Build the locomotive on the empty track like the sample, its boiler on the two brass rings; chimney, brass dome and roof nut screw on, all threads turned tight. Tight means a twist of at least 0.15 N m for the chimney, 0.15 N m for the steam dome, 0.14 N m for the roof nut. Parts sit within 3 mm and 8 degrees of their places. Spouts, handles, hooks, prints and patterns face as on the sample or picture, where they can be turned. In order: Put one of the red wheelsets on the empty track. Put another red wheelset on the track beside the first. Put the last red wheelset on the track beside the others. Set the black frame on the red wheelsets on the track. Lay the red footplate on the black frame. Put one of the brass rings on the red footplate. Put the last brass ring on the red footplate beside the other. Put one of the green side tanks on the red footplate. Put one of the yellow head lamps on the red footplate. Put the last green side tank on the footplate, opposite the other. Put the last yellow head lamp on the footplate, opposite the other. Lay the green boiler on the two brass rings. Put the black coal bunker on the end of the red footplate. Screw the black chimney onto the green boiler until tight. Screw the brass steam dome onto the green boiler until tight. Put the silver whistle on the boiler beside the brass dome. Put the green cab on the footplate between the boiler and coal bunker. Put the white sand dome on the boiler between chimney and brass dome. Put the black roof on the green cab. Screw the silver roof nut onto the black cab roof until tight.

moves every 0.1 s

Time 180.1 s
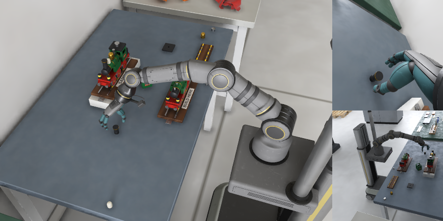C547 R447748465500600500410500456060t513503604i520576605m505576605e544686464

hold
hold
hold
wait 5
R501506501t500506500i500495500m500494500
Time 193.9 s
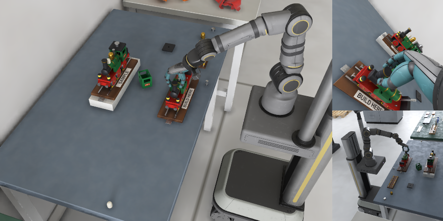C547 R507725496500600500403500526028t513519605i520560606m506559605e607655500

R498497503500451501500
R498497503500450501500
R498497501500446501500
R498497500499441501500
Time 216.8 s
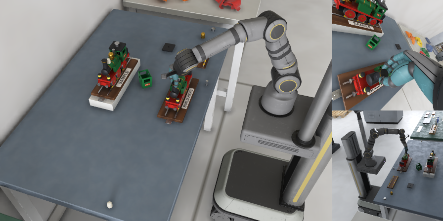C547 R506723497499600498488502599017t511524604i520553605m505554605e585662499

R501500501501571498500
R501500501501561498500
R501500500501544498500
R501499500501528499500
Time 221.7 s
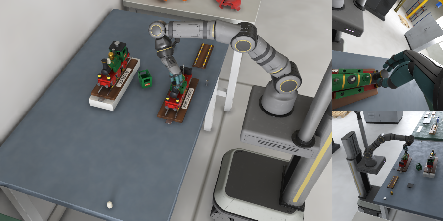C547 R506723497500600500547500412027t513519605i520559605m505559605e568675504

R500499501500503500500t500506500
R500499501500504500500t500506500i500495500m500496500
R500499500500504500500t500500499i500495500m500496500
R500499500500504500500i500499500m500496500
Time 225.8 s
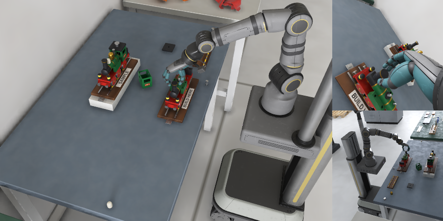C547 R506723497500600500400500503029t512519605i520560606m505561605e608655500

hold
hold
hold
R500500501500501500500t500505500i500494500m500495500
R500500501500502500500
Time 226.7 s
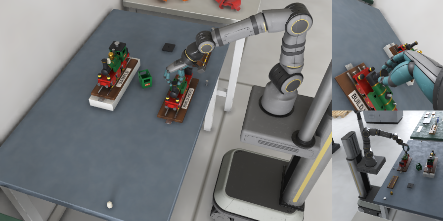C547 R506723497500600500400500506018t512523605i520554606m505555606e608655500

R500500501500504500500t503524490i498488495m500489495
R500500501t503525490i498488495m499488495
R499500501500503500500t503525490i497486496m499487495
R499500501500504500500
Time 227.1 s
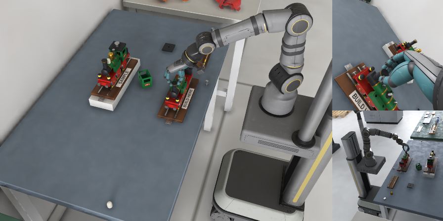C547 R506723497500600500400500509015t512525604i520553605m505554605e608655500

Rt504525490
R500501501500505500500i498487495
R500501501500511499500t504524491i498488495m500488495
R500501501500518499500t504522492i498489496m500489496
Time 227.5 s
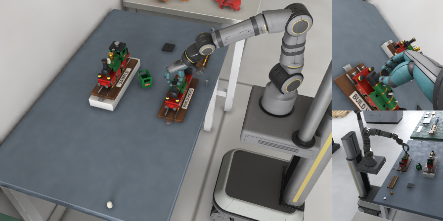C547 R506723496500600500401500515015t511525604i520552605m505554605e608655500

R500500502500523499500t504521492i498490496m500490496
R500500502500526500500
R500500502500527500500t505520493
R500500502500526500500
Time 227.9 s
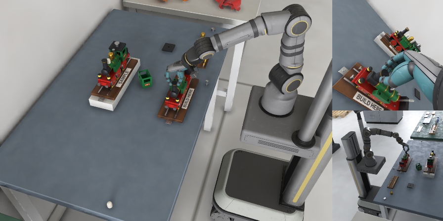C547 R506723497500600500407500537016t511525604i520552605m505554605e606656499

R500500502500519500500t506521492m500489495
hold
hold
Rt506522491i498489496
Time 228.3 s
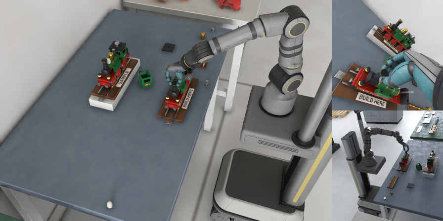C547 R506723497500600500416500554016t511525604i520552605m506554605e604656498

R501500501500501500500
Rt507523491m499488495
hold
Rt507525491i498488496m499487495
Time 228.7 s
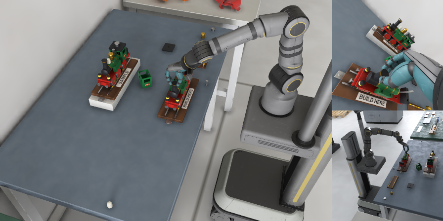C547 R506723497500600500417500555016t511525604i520552605m506554605e604656498

R500500501500499500500t503513496i499494498m500493497
R500500501500498500500t499500500i499500500m501500500
R500500501500493500500t500499500i499501500m500501500
R500500501500486500500t500499500i500502500m500501500
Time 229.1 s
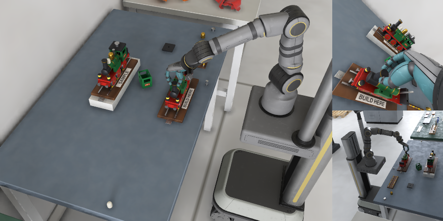C547 R506723497500600500415500553019t511523604i520554605m506556605e604656498

R501500501499476500500t500498500i500502500m500502500
R501500501499467500500t500498500i500502500m500503500
R500499501500463500500t501496500i500505500m500504500
R499499501500465501500t501497500m499504500
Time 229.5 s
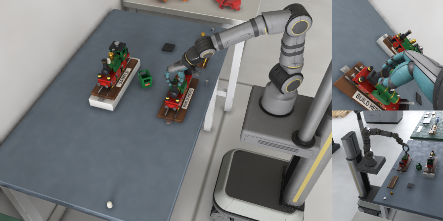C547 R506724497501600500403501525024t511521604i520557606m506559605e607655500

R499498501500473501500t501498500m499501500
R499498502500484501500
hold
hold
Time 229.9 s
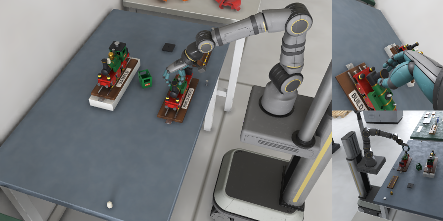C547 R506723497500600500400500502028t512519604i521560606m505560605e608655500

hold
hold
R500500501500501500500t501503500i499496500m500497500
R500501501500502500500t501505500i499494500m500495500
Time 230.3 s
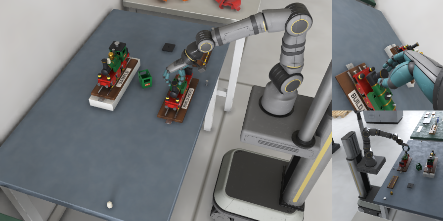C547 R506723497500600500400500502025t512520604i520558606m505559605e608655500

R500501501500503500500i500494500m500495500
R499500500500503499500t500504500i500494500m500495500
R499500500500504499500t500499500i500499500m500495500
R500500500500504500500t500505499i499497499m500498499
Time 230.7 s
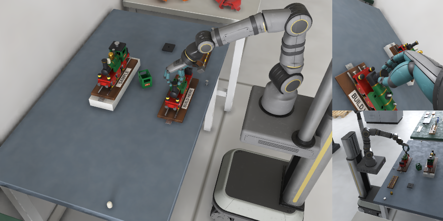C547 R506723497500600500400500506020t513522605i520554606m505554606e607655500

R500500501500504500500t502516495i499492497m500494497
R500500501500503500500t502520494i499491497m500493496
R500500501500503500500t502518494m500492496
R500500501500503500500t502519494i498490497m500491496
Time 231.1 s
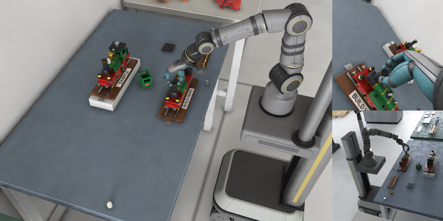C547 R506724497500600500400500510016t512525604i520553605m505554605e607655500

R500500501500504500500
R500500501500505500500
R500500501500511500500t503520493m499490496
R500500501500518500500
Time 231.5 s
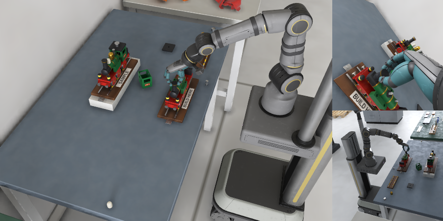C547 R506724497500600500401500517016t511525604i520553605m505554605e607655500

R500500501500523500500t504522492i498489496m499489496
R500500501500526500500t506524491i498487496m500487495
R500500502500527500500t507525490i498487495
R500500502500526500500
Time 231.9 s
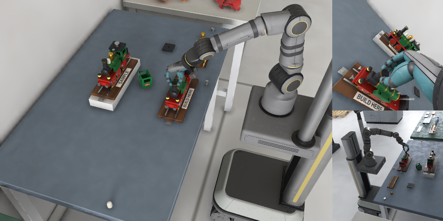C547 R506724497500600500410500543015t509525604i521552605m506555605e606656499

R500500502500519500500t508525490
hold
Rt510523491i497490496
R500500502500502500500
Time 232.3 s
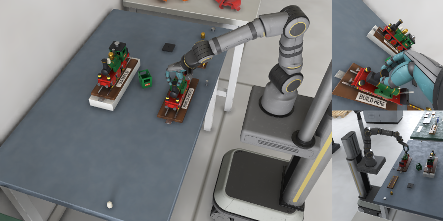C547 R506724497500600500416500554015t509525604i521552605m506555605e604656498

hold
Rt510522492m498488495
hold
R500500501500500500500t505512497i499495499m499494498
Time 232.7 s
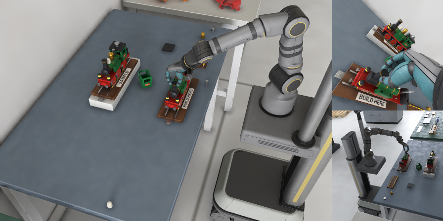C547 R506724497500600500416500554016t510525604i521552605m505555605e604656498

R500500501500498500500t499500500i500499500m501500500
R500500501500493500500t499499500i500501500m501501500
R501500501500486500500t500499500i500501500m501502500
R501500501499477500500t500499500i500502500m501502500
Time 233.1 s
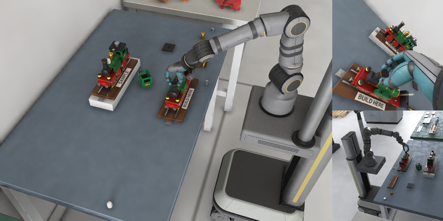C547 R506724497500600500411500546020t509523604i521554606m506557606e605656498

R501500501499467500500t500498500i500502500m501503500
R500499501499464500500t501496500i499505500m500504500
R499499501500465501500t502496500i499505499
R499498501500473501500t503498500i499503500m499501500
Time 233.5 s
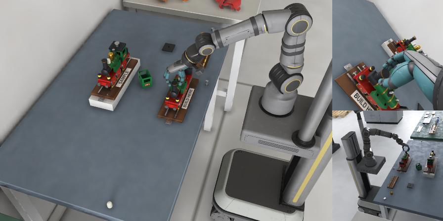C547 R506724497501600500401501511028t511519604i520559605m506561606e607655500

Rm499499500
hold
hold
R500500501500499500500
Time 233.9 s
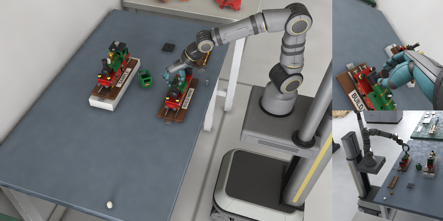C547 R506723497500600500400500501028t512519604i520560606m506560606e608655500

hold
hold
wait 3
R499499501500501500500t500505500i500494500m500494500
R499499501500502500500
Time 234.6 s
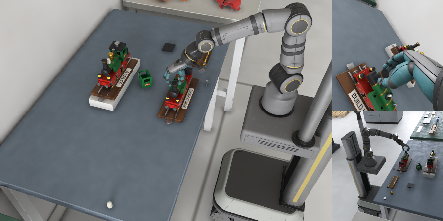C547 R506723497500600500400500502023t512521604i520557606m506557606e608655500

R499499501500503500500i500494500m500494500
R499500500500504500500t500504500i500495499m500499499
R500500500500504500500t501508498i499495499m500495498
R500500500500504500500t502518494i499491497m499490496
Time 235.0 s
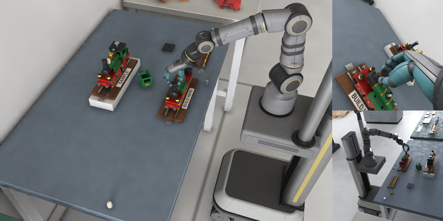C547 R506723497500600500400500506018t512523604i520553606m506555605e607655500

R500500501500503500500t503522492i498490496m499488495
R500500501500503500500t502517494i499492497m499491496
R500500501500503500500t503518494i498491497m500489496
R500500501500504500500t503520493i498490497
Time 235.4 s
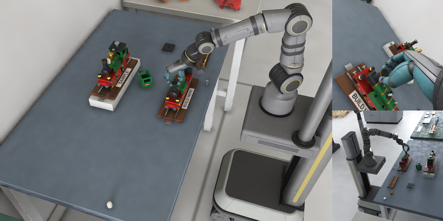C547 R506724497500600500400500508016t512524604i520553605m505554605e607655500

R500500501500504500500t504523491i498488496m499487494
R500500501500505500500t504526490i498487496m499486494
R500500501500511500500
R500500501500518500500t505525490
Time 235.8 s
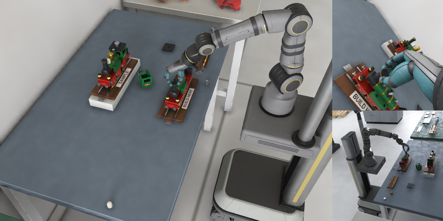C547 R506724497500600500401500516016t510525604i520552605m506554605e607655500

R500500501500523500500
R500500502500526500500t507524491i498489496
R500500502500527500500
R500500502500526500500t508522492i498491497m499486495
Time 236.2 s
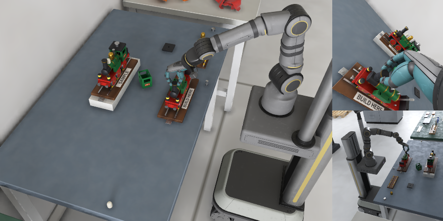C547 R506724496500600500409500542015t509525604i520551605m506555606e606656499

R500500502500519500500t509521493m499487495
Rt509520493i498492497
R501500502500505500500t510519493i498493497
Rt510519494m498487495
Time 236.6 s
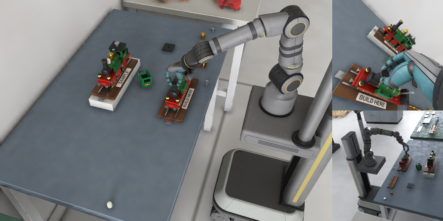C547 R506724496500600500415500553015t509525604i520551605m506555606e604656498

hold
Rt510520493
Rt505510498i499496499m500493498
R501500503500499500500t499500500i500499500m501500500
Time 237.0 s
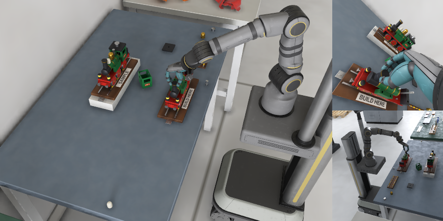C547 R506724496500600500415500553016t510524604i520551605m505555606e604656498

R501500503500494500500t499499500i500501500m501501500
R501500502500486499500t499499500i500501500m501502500
R501500502500476499500t500498500i500502500m500502500
R501500501499467499500t500497500i500502500m500503500
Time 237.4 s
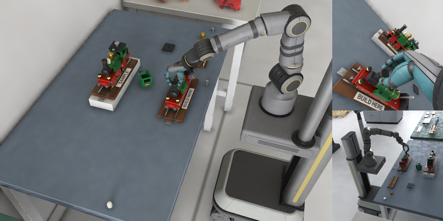C547 R506724497501600500408500539021t510522604i521554605m506558606e605656499

R500499501499464500500t501496500i499506500m500504500
R499499501500466501500t502497500i499506500m500502499
R499498502500474502500
R499499501500484501500t502500500i500501500
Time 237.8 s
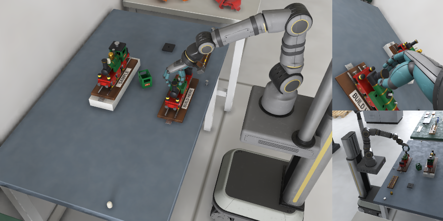C547 R506724497500600500400500505029t511519604i520560605m506560605e607655500

hold
R499499501500497500500
hold
hold
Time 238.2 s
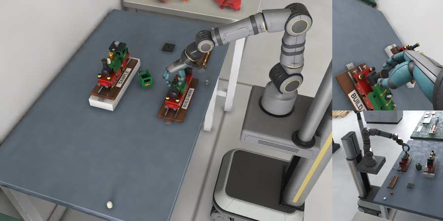C547 R506723497500600500400500501028t512519604i520560605m506560605e607655500

R500500501
Rt500503500i500497500m500497500
R500500501500501500500t500505500i500495500m500495500
R500500501500502500500i500495500m500495500
R500500501500503500500t500504500i500495500m500495500
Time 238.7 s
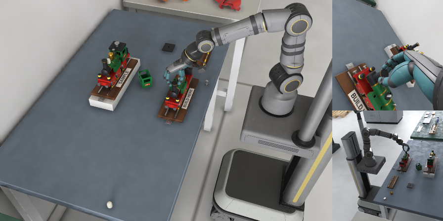C547 R506723497500600500400500502020t512523605i520555605m506556606e607655500

R500500501500503500500t501500500i500499500m500499500
R500500501500503500500t501510498i499496499m499495498
R500500501500504500500t502520494i498491497m499491496
R500500501500504500500t503526489i498488495m499487494
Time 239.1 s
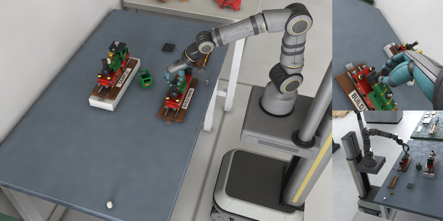C547 R506724497500600500400500506017t512525604i520554605m505555605e608655500

R500500501500504500500t503524490
R499500501500504500500t503525489i498487495m499486494
R499500501500504500500t503525490i498487496
R499500501500504500500
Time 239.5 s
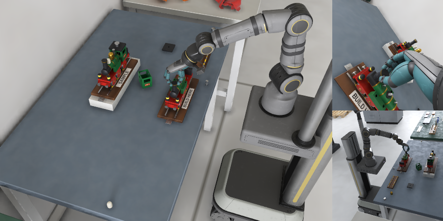C547 R506724497500600500401500510015t512525604i521553605m504554605e608655500

R500500501500505500500
R500500501500511500500
R500500501500517500500
R499500502500523500500
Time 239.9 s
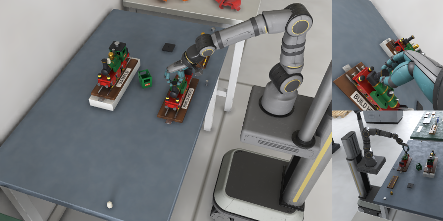C547 R506724496500600500402500522015t510525604i521552605m504555605e607655500

R499500502500526500500t506524490i497489496
R500500502500527500500
R500500502500526500500t508523491
R500500502500519500500m501487495
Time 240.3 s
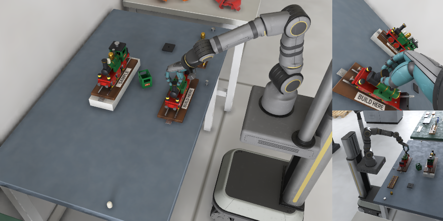C547 R506724496500600500411500545015t507526604i521552605m504555605e605656498

Rt510522492
hold
Rt511522492
hold
Rt512521493i498490497m499488495
Rt506511498i499495499m499494498
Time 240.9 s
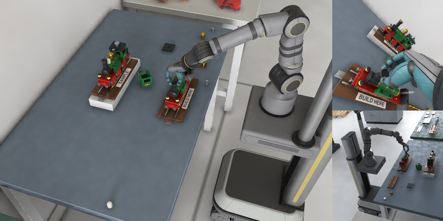C547 R506724497500600500415500553015t508525604i521552605m506555605e604656498

R500500501499499500500t499500500i499500500m500499500
R500500501500494500500t500499500i499501500m500501500
R500500501500486500500t500499500i500502500m500502500
R501500501500477500500t501499500i500502500m500502500
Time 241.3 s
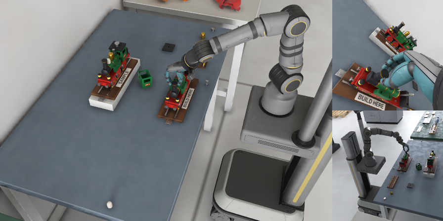C547 R506724497500600500411500546020t507523604i521554605m506557606e605656498

R501500501499467500500t501498500i500502500m500503500
R500499501499464500500t503495500i499505500m500505500
R500499501500465500500t504496500i499505499m500503499
R499498501500474501500m500500499
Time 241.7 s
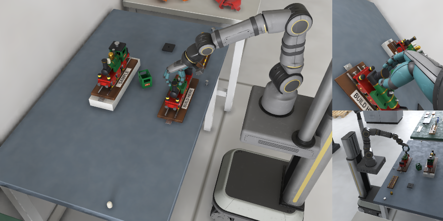C547 R506724497501600500401501511028t510519604i520559605m506561605e607655500

R499498501500484501500t503499500i500501500
R499499501500492501500m499499500
hold
hold
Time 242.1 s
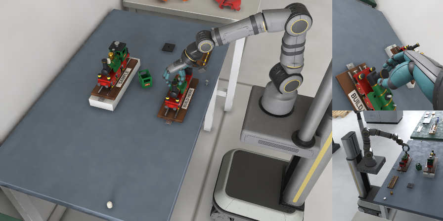C547 R506724497500600500400500500028t512519604i520560605m505560605e608655500

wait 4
R500499501500501500500t500504500i500495500m500496500
R500499501500502500500
R500499501500503499500t500504500i500495500m500496500
R499500501500504499500t500504500i500495500m500496500
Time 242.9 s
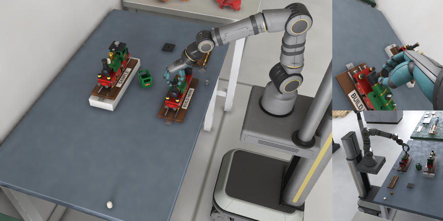C547 R506723497500600500400500502021t512522604i520555605m505556605e608655500

R499500501500504500500i500495500m501500500
R500500501500504500500i499498499m500498499
R500500501500504500500t502513496i499495498m500494497
R500500501500504500500t503522492i498490496m499489496
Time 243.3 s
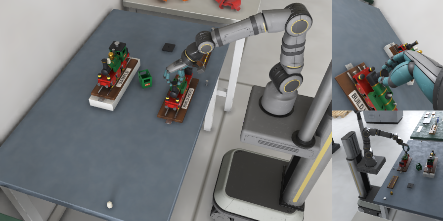C547 R506723497500600500400500506018t512524604i520553605m505555605e607655500

R500500501500504500500t502517494i499492497m500492497
Rt502517494i498491497m500491497
R500500501500503500500t502517494
R500500501500505500500t502518494m499490497
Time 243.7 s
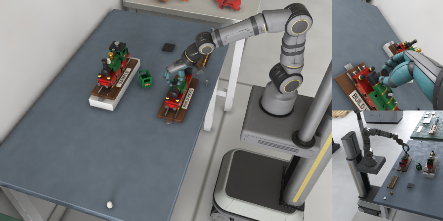C547 R506724497500600500400500510016t512525604i520553605m506555605e607655500

R500500501500511500500t503520493i498490497m499490496
R500501502500518500500t504522491i498489496m499488495
R500501502500523500500t505524491i498488496m500487495
R500500502500526500500
